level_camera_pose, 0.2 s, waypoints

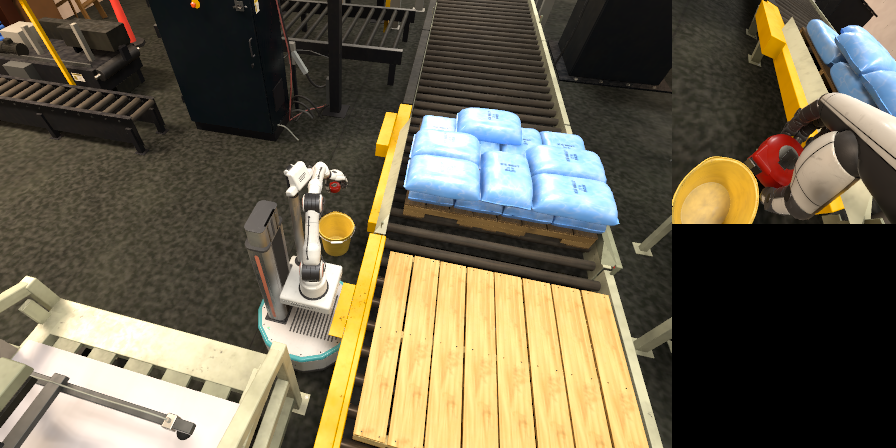R -22 1662 1759, 2 100 3, 72 -3 69, 75, tips 22 19 177, 31 116 178, 6 115 178, -18 108 173, -39 111 155. Camera 2328, -1 76 65, 100 1 0
R494915690502600503572497569075t500500500i500500500m500500500r500500500l500500500

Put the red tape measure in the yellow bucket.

R494920690502600503572497569060t502531495i499479497m500488498r500499500
